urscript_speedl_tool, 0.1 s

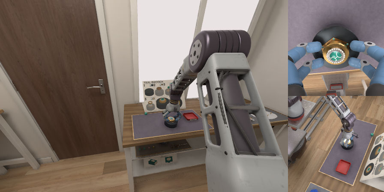R 210 482 594, 0 100 0, 100 0 5, 48, tips 18 -32 131, 18 32 131, -18 32 131, -18 -32 131. Camera 1332, 0 43 90, 100 0 0

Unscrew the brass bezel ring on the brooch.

speedl(in_tool([0.000, 0.000, 0.000, 0.01, 0.00, 2.08]), a=5)
rq_move(159)
set_thumb([0.000, 0.000, 0.000])
set_index([0.000, -0.018, 0.001])
set_middle([0.000, -0.010, 0.000])
set_ring([0.000, 0.015, 0.001])
